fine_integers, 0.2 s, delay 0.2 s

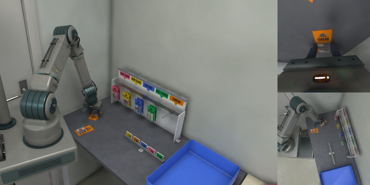R 417 336 17, 23 24 -94, -71 70 0, 45. Base. Camera -15 -847 906, 47 73 -50, 86 -50 8
41711,33569,1730,-10898,26019,1931,4475,0,0,0

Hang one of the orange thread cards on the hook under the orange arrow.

41658,33627,2286,-10884,26020,1925,4177,-12,1,2
